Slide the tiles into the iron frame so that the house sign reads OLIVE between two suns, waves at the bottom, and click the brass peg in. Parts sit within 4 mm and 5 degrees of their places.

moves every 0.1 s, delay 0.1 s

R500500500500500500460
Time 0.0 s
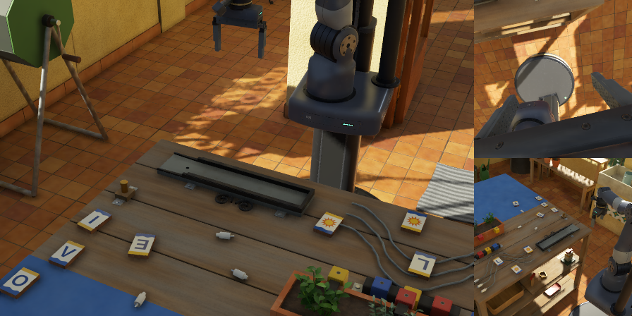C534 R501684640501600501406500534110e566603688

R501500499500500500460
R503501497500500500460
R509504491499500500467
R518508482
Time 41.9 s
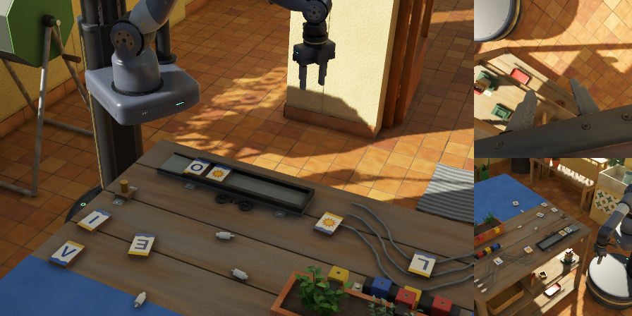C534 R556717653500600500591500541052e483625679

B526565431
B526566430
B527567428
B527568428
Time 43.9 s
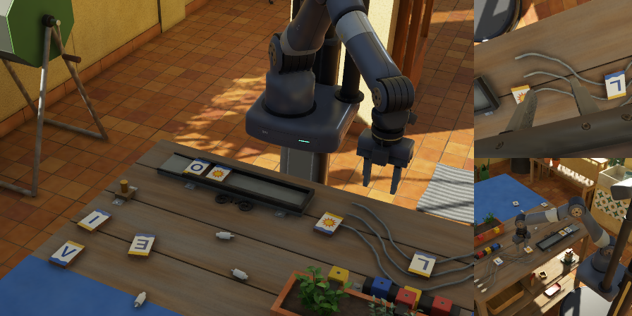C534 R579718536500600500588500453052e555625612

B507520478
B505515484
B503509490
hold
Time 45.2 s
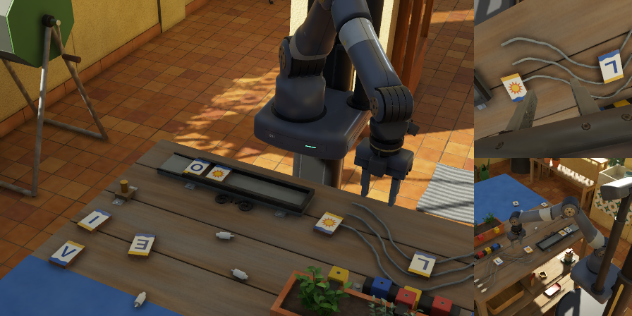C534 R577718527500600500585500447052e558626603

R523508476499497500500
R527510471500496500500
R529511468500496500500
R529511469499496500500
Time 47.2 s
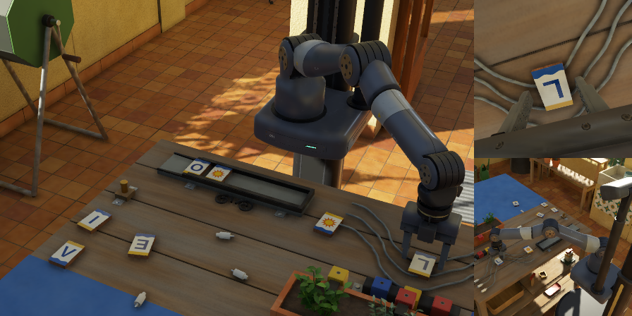C534 R600742504500600500590500456066e572662581

R499504501
hold
hold
R500499501500500500474
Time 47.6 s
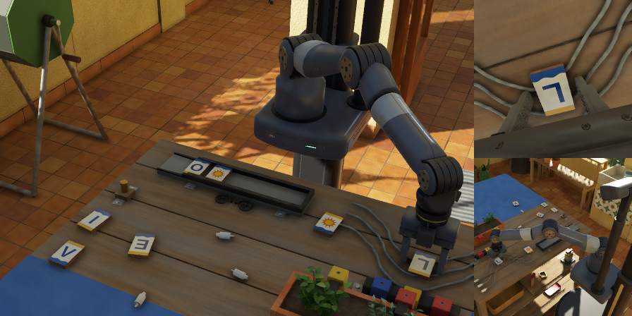C534 R600744504500600500590500456066e572663581

hold
hold
hold
hold
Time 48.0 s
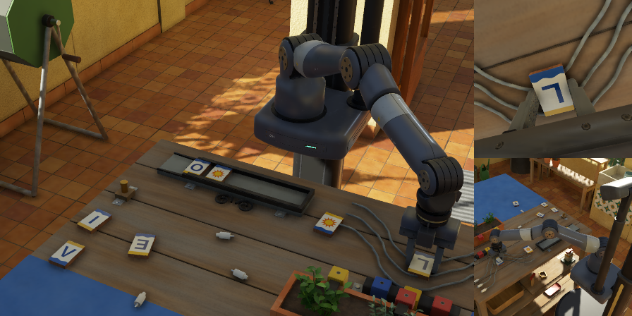C534 R600744504500600500590500456045e572663581

hold
R500498501500500500494
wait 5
R499496501
R499491501
R499480502
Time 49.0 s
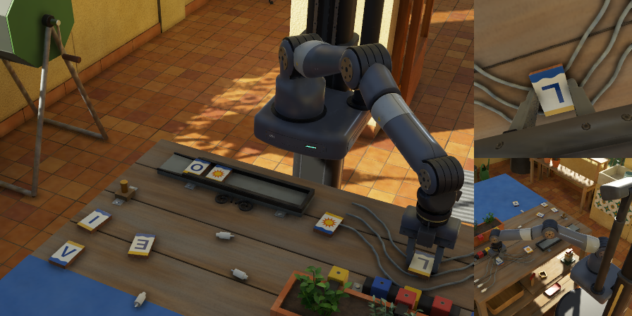C534 R600743504500600500590500456045e572663581

R497469503500501500500
R489461507500504500500
R479459513500507500500
R469460519500510500500
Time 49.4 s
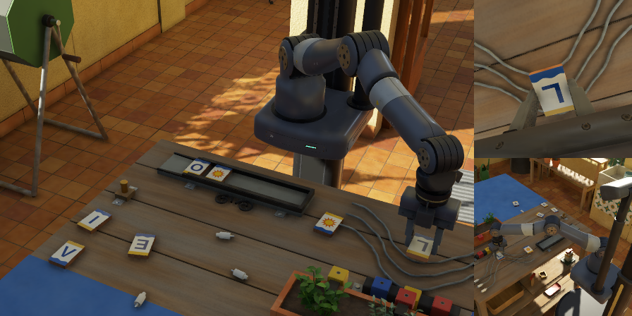C534 R595727506500600500587500451045e569651585

R461467524500512500500
R456478526500514500500
R456489527500514500500
R456496527500514500500
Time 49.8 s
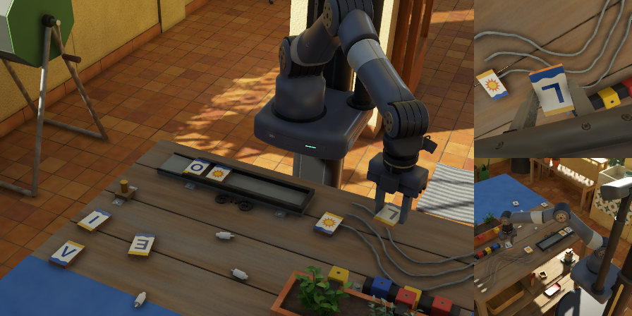C534 R577718516500600500576499435045e559633595

R454497527500514500500
R454498527501514500500
R455499526501514501500
R456499526500515501500
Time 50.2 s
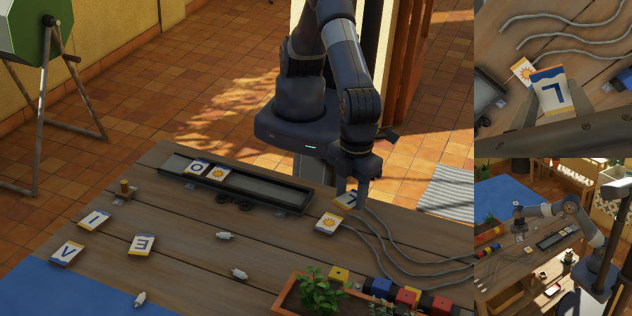C534 R559717526501600500562499422045e552625602

R455499527500515500500
R455499527500514500500
R454499527500514500500
R455499527500514500500
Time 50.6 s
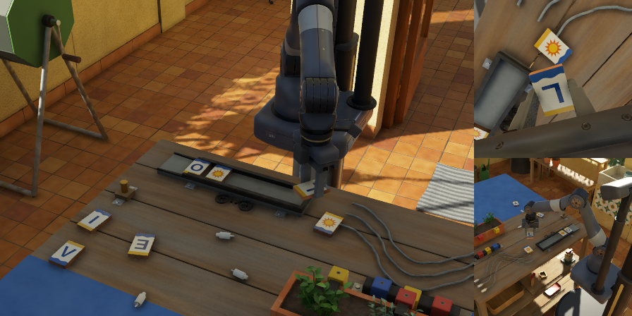C534 R540717537500600499543499410045e543619610

R455499526500514501500
R455499526501514501500
R455499527501514500500
R456499527500514500500
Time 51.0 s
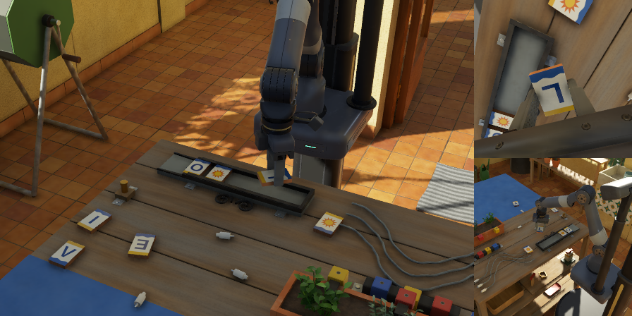C534 R520717548500600500523500403045e536615617

R455499527500514501500
R455499527500515501500
R456499526500514500500
R455499526500514500500
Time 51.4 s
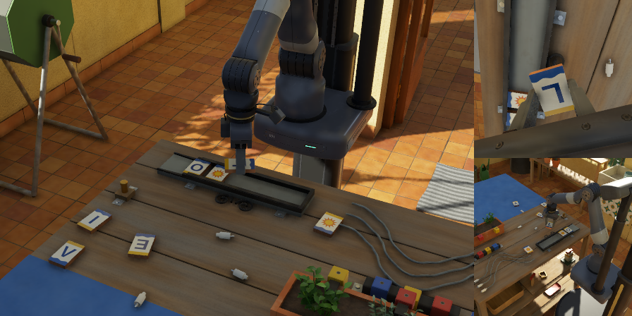C534 R498717560500600500498500400045e527612625

R455500526500514500500
R461499524500513501500
R469499519501510501500
R480499512501506500500
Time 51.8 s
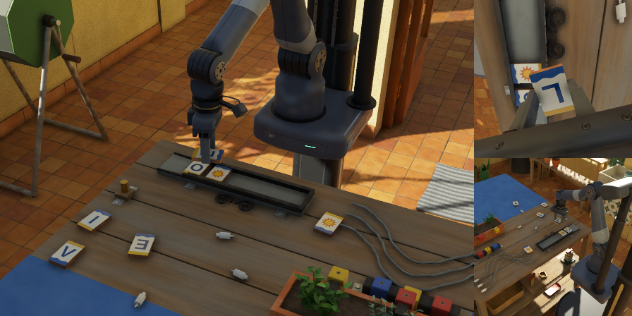C534 R481717569500600500479500402045e521613628

R490500506500503500500
R497499503
hold
hold
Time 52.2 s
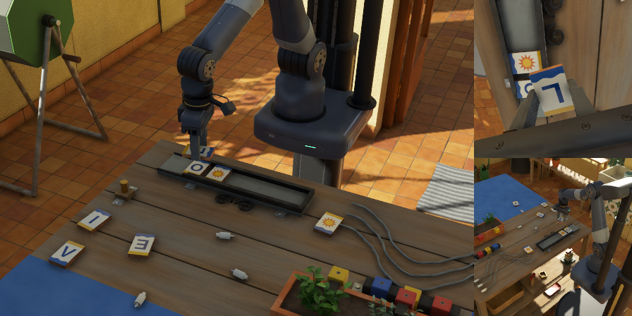C534 R478717571500600500477500403045e520613628

R500500500
hold
B499497503
B497492508
B495485515
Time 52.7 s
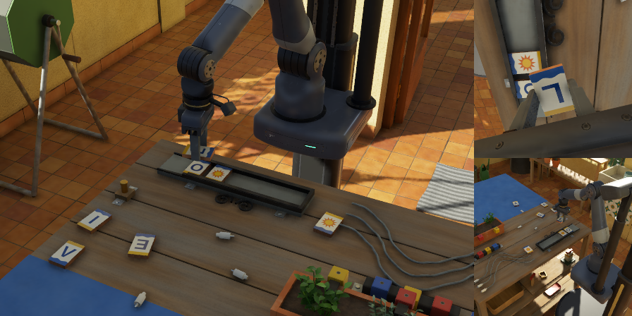C534 R478717571500600500478500402045e519613629

B494479520
B493473526
B491468531
B489463537
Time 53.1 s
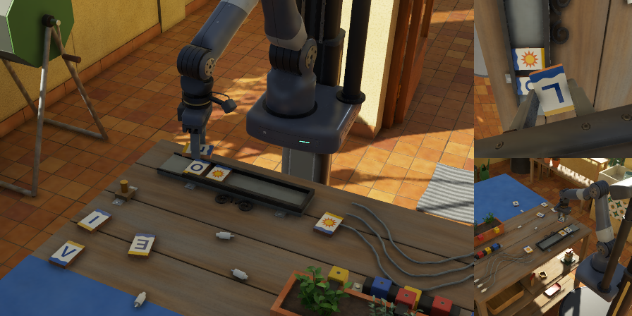C534 R477717573500600500484500401045e516613633

B488458542
B487453546
B486448551
B485445554
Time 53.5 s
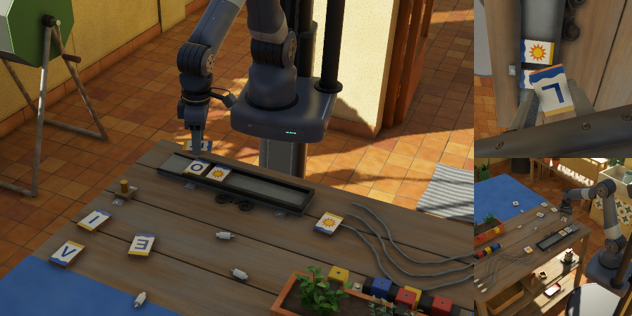C534 R476717578500600500499500400045e504613643

B485441558
B484437562
B483436563
B483434565
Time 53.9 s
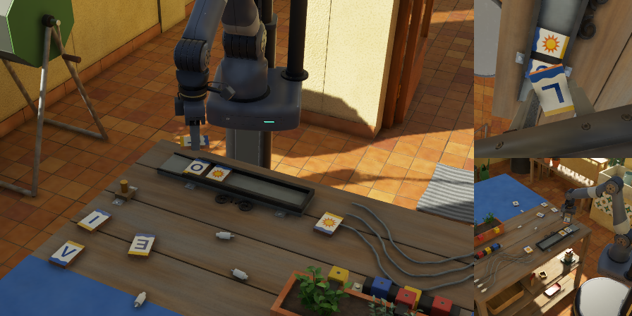C534 R474717583500600500516500401045e493613651

B483432567
B482430569
B482429570
B482429569
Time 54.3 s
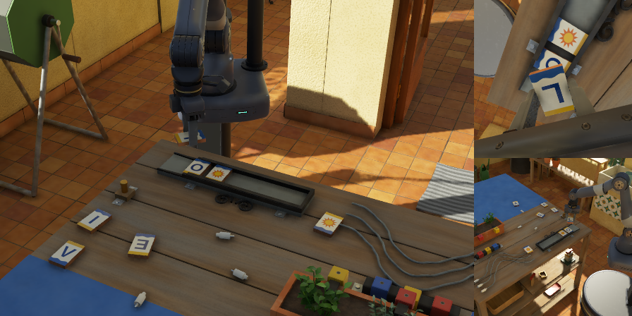C534 R470717589500600500538500408045e470613660

B482430568
B483431568
B483434565
B483436563
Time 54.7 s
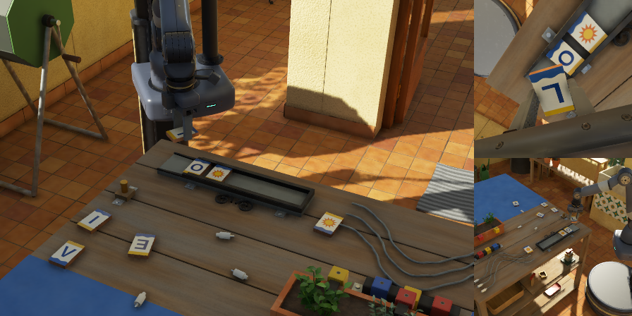C534 R465717593500600500554500416045e455613662

B484438561
B485440559
B485444555
B486449550
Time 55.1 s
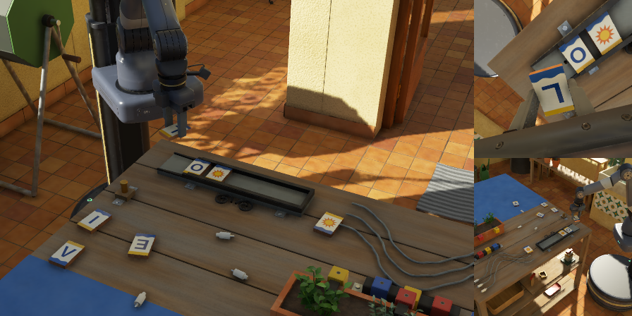C534 R460717595500600500569500427045e437613662

B487454546
B488458542
B490463536
B491468532
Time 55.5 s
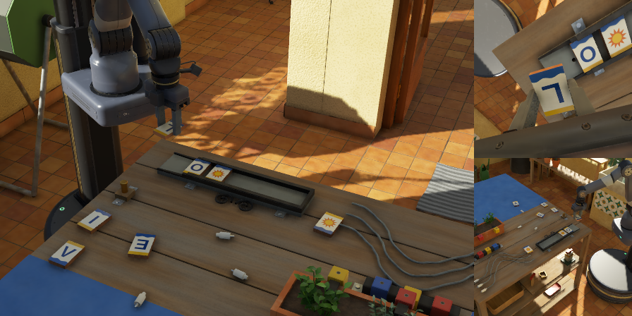C534 R456717597500600500578500437045e423613660

B492474526
B494480521
B496486514
B497492508
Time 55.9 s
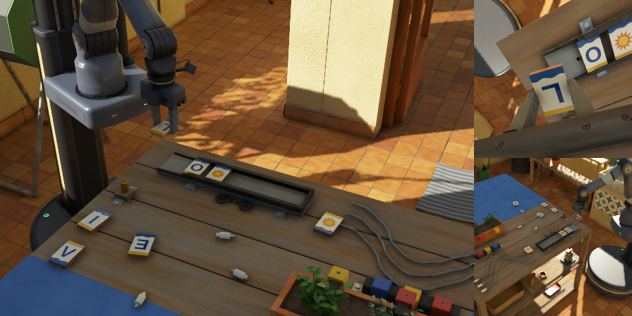C534 R454717598500600500582500443045e416613658

B500495505
B506491514
B515480531
B522470547
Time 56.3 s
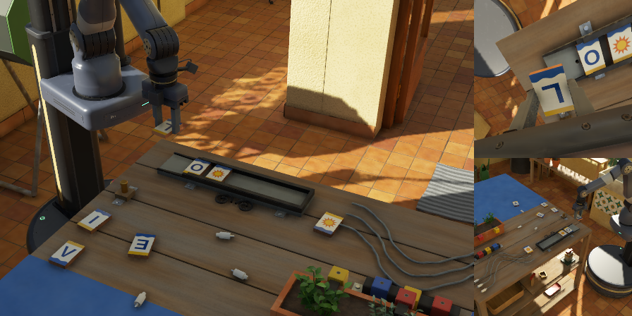C534 R458717597500600500585500448045e416613654

B525466554
B523469550
B518476539
B509487520
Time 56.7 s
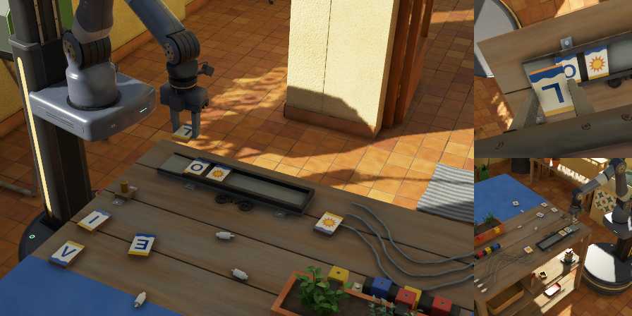C534 R469717592500600500592500460045e419613645

hold
hold
hold
hold
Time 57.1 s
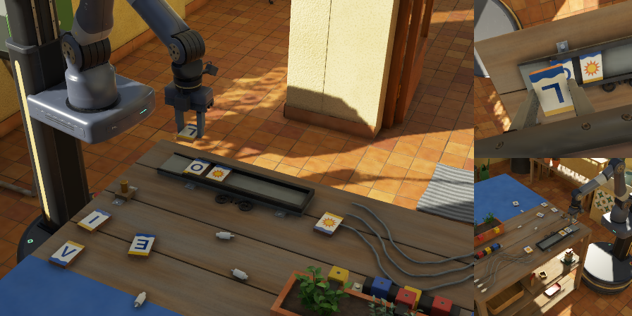C534 R470717593500600500592500462045e420613643

hold
hold
R497501501
R494503502500501500500
R486508503500502500500
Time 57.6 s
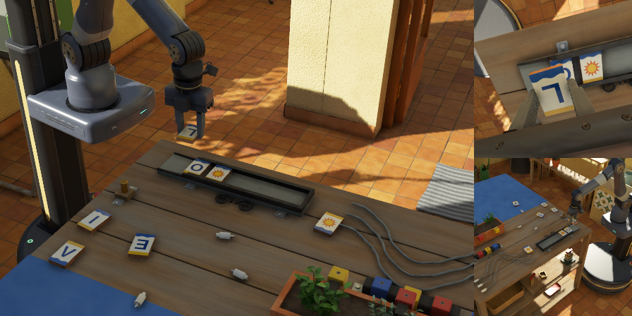C534 R470718593500600500592500462045e420613643

R479513505500502500500
R475516506500503500500
R475517507500503500500
R482517505500502500500
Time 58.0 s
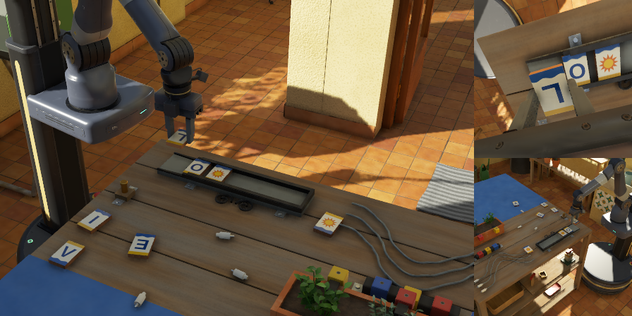C534 R462723594500600500591500458045e417612643

R490517503
R495519501500501500500
R498518500
R500512500
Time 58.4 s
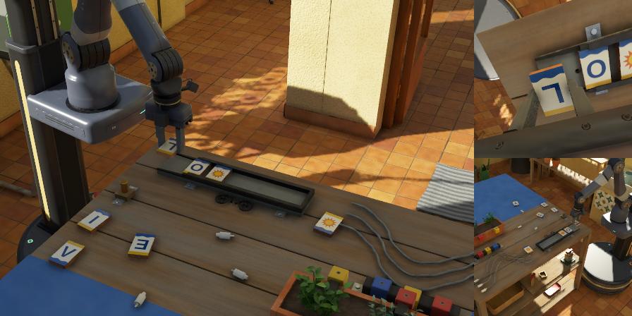C534 R457731595500600500590500456045e418613641

R500506500
hold
hold
hold
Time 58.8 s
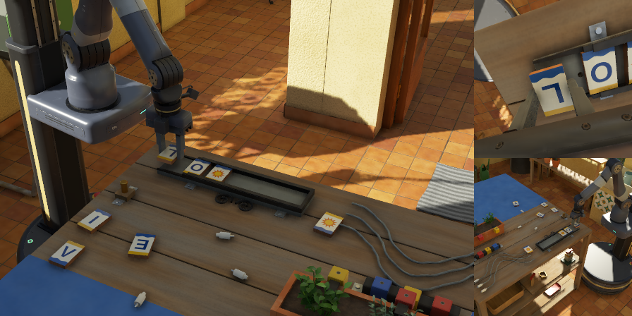C534 R457735595500600500590500456045e419614639

hold
hold
R500499501
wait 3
R500501500
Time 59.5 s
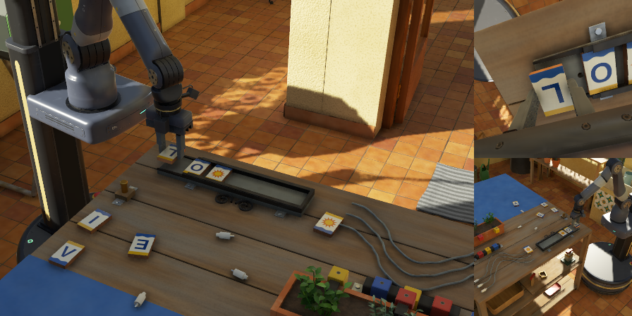C534 R457735596500600500590500456045e419614639

R500503500
R500506499500499500500
R500509499
R500510500
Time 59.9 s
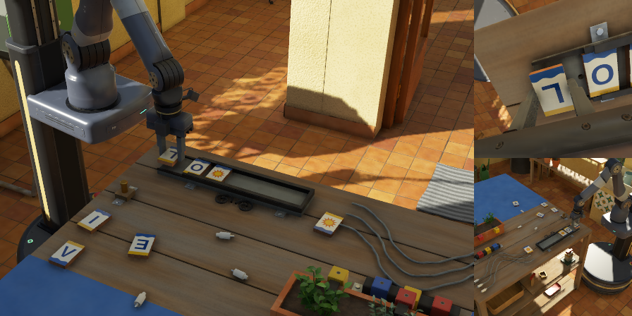C534 R457738595500600500590500457045e421615637

R500510501
R500507500
R499504500500500500510
R499501500500500500507
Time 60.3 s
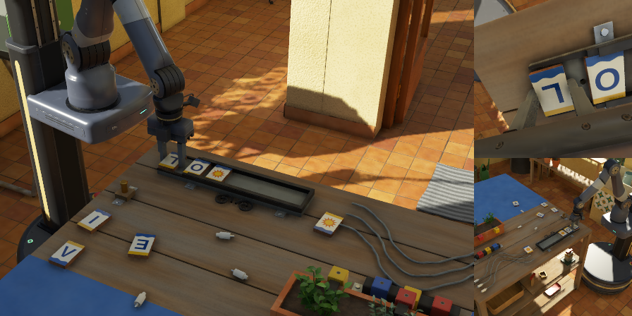C534 R457741595500600500590500457045e422616636

hold
hold
hold
R501499499
R505498498
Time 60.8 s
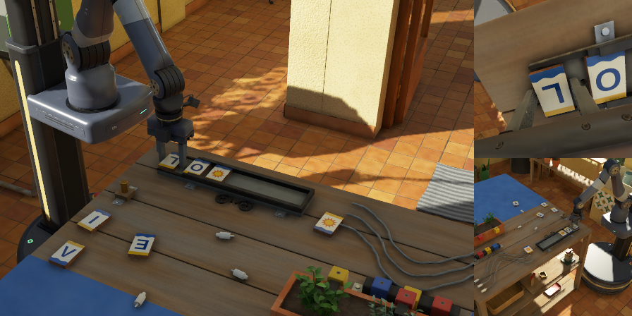C534 R457741595500600500590500457052e422617636

R512498495
R518499491
R522499488
R525499488
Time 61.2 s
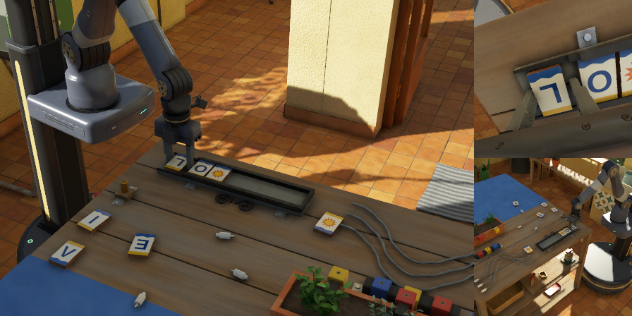C534 R465741592500600500590500457051e426619634

R525499488
R521500490
R513499493
R507499496
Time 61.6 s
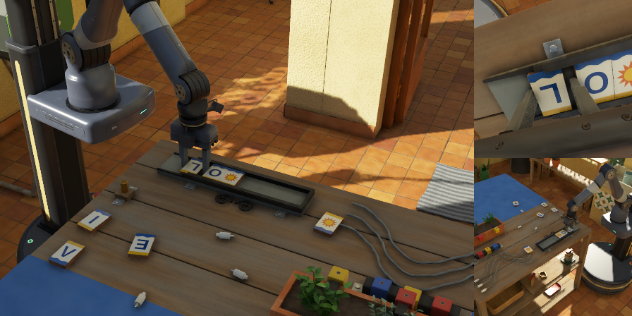C534 R474741588500600500590500457051e431623631

hold
R500500500
hold
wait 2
R499498501
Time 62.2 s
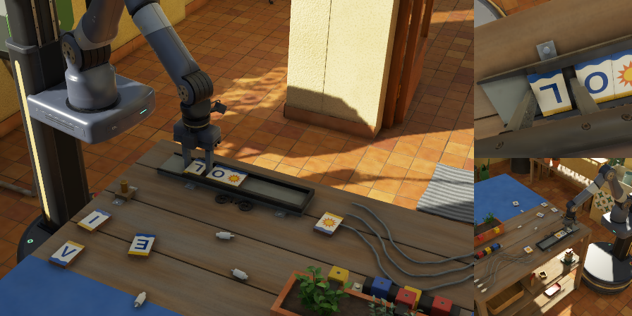C534 R475741587500600500590500457052e431624631

R498494501
R497484500
R495474499
R490471493
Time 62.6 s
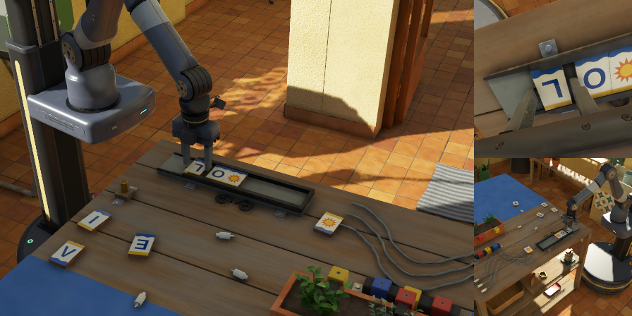C534 R474734587500600500590500457052e429621633

R482473486500501500514
R472482477500502500500
R463491470500502500500
R459498466500502500500
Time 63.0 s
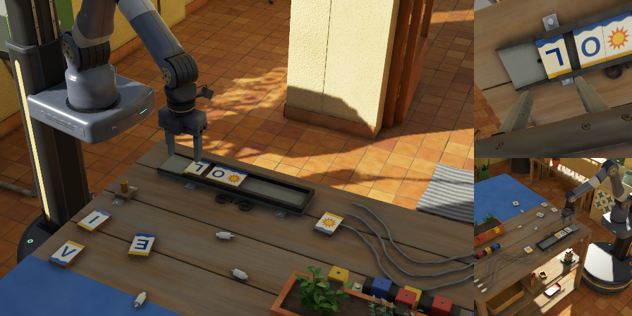C534 R463726577500600500589500455066e421618632

R459500465500503500500
R459500466500503501500
R458500465499502501500
R459499466499502500500
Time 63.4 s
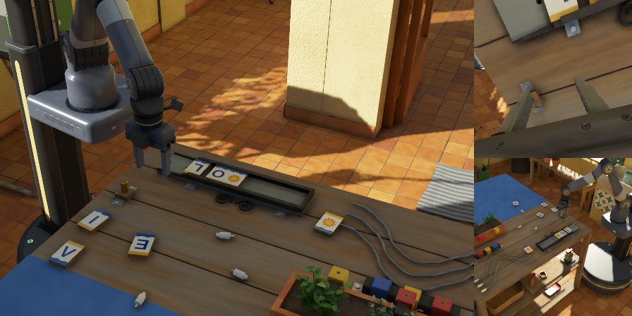C534 R445726562500600500588500452066e414620624

R458499465500503500500
R458499465500503501500
R460501466499502501500
R463503469499502500500
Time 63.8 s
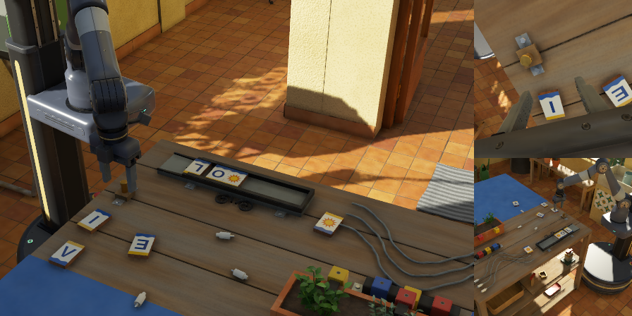C534 R428726546500600500586500448066e407624616

R467507474500502500500
R478513482
R489517490499501500500
R495515497
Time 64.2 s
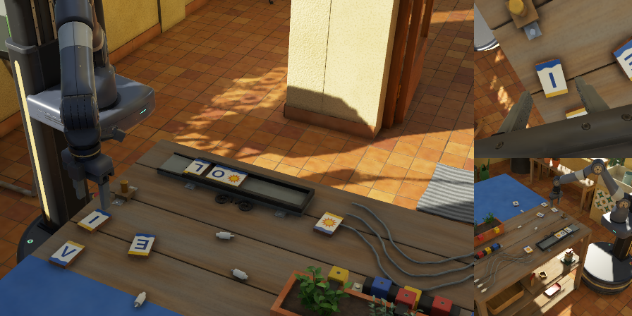C534 R418732537500600500585500447066e403630608

R498509500
R500503501
hold
hold
